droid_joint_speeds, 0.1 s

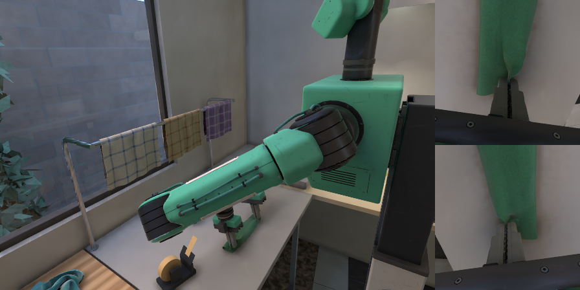R joints 43 28 -82 101 60 -88 -19, 394 -80 29, -24 -1 -97, 97 1 -24, 2. L joints 60 35 -104 105 69 -71 -14, 391 133 29, -23 -1 -97, -97 -1 23, 2. Torso joints 793. Base. Camera -40 773 730, 56 -75 -34, -81 -58 -5

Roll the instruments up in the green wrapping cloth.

[0.02, -0.05, 0.08, -0.23, 0.35, -0.10, -0.21, 1.00, -0.01, -0.03, 0.08, -0.21, 0.42, -0.06, -0.31, 1.00, 0.000, 0.000, 0.000, 0.00]
